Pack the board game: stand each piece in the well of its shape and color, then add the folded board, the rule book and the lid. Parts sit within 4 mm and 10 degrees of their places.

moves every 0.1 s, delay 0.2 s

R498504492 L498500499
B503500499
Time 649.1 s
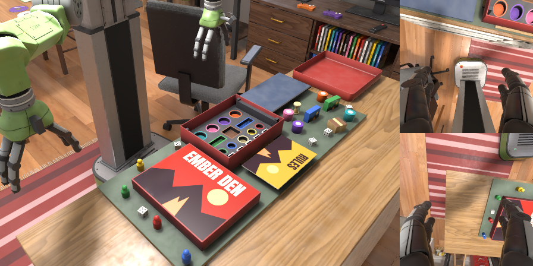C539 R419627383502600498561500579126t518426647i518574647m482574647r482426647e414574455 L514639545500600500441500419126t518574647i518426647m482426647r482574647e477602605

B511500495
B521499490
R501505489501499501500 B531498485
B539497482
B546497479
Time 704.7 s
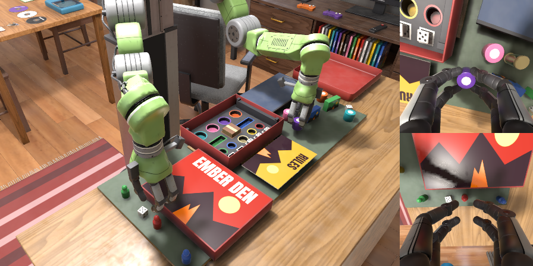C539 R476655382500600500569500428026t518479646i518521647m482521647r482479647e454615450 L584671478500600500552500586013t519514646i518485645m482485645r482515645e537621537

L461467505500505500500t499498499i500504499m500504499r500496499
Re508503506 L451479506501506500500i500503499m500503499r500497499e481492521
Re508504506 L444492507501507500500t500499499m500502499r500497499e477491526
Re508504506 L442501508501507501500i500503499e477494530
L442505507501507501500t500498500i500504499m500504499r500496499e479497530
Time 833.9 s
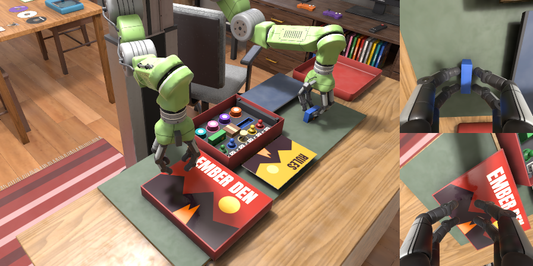C539 R487655410501600500597499524029t518477647i518523647m482522647r482478646e454617474 L601673495500600500436500577026t518522646i518479646m482479646r482521646e541618544

Li500501500
Lt500496500i500503500m500503500r500497500
L498500500t500494499i500505500m500504500r500496500
Lt500494500i500505500m500504500r500496500
Lt500496500i500505500m500505500r500495500
Lt500498499i500504499m500503499r500497499
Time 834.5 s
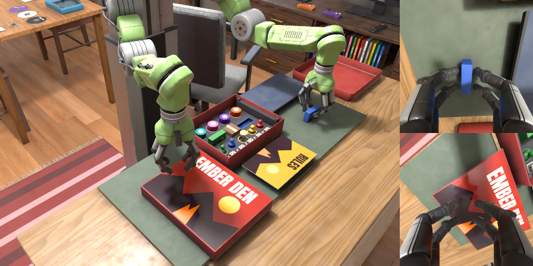C539 R487655410501600500597499524029t518477647i518523647m482522647r482478646e454617474 L601673495500600501436500577025t518520647i518479647m482479646r482521646e541618544

Lt500491497i500512496m500512496r500488496
Lt500486494i500519492m500518492r500482492
Lt500488495i500517493m500516494r500484494
L498498500m500514495r500486495
L497492500t500491496i500514494m500513495r500487495
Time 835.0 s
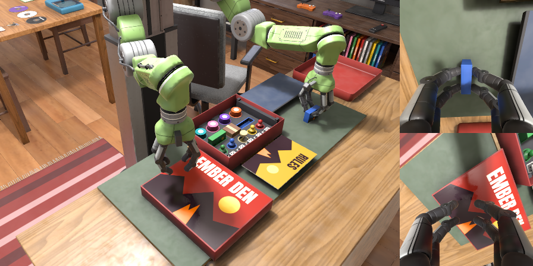C539 R487655410500600500597499524029t518477647i518523647m482522647r482478646e454617474 L601673495500600501436499577016t518516646i518484646m482484646r482516646e541618544

L495484499m500513496r500488496
L489474498499499499500t500491497i500513495m500512496
L479466496499499498500
L466466494499499497500
L455471491499499497500t500492497m500511496r500489496
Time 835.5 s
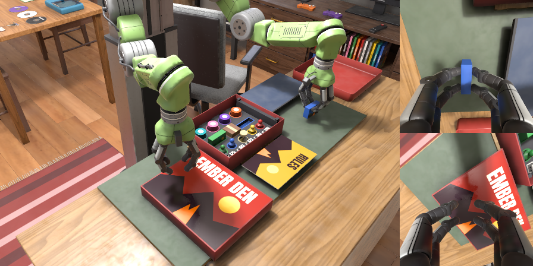C539 R487655410500600500597500524029t518477647i518523647m482522647r482478646e454617474 L599667495500600500436501577015t518515646i518484646m482484646r482515646e540617545

L448479490498498497500i500511496m500510496r500490496
L445486489498498497500t500493497i500510496r500491496
L443492489498498497500m500509497r500491497
L443496489498498496500t500494498i500509497m500508497r500492497
L443500489498498496500t500493497i500510496m500509497r500491497
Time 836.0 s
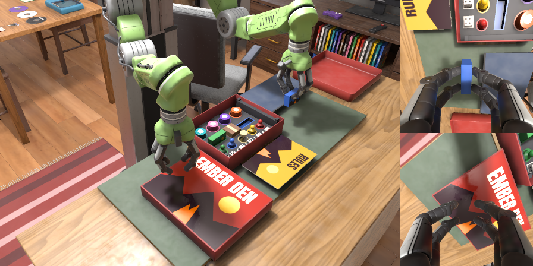C539 R487655410500600500597499524029t518477647i518523647m482522647r482478646e454617474 L576653491507600495434508575015t518515646i518484646m482484646r482515646e527618549

L443505490498498497500t500492497i500511496r500490496
L448517491498498497500
L456528491499499497500
L471533494499499499500m500510496
L486531497
